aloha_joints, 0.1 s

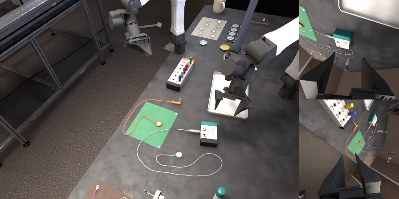R joints -21 0 102 68 48 0, 347 -288 171, 36 58 -73, 16 73 66, 34. L joints 29 2 108 41 110 48, 400 140 113, 57 7 -82, -35 92 -16, 75. Camera 943 268 792, -46 -46 -76, -63 77 -8
[0.514, 0.035, 1.885, 0.708, 1.920, 0.831, 1.00, -0.368, 0.001, 1.782, 1.186, 0.835, 0.003, 0.45]

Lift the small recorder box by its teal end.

[0.581, 0.199, 1.766, 0.734, 2.003, 0.944, 1.00, -0.241, -0.012, 1.707, 1.193, 0.912, -0.127, 0.45]
